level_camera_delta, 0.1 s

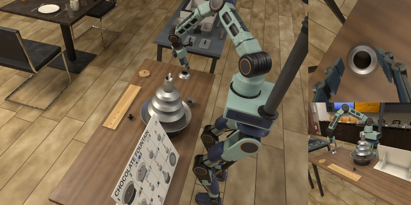R 251 983 1407, 37 91 17, 43 0 -90, 66. Base. Camera 1777, 3 69 72, 100 -4 0

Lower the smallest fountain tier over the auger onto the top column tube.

R501512500500500500500 B500500500
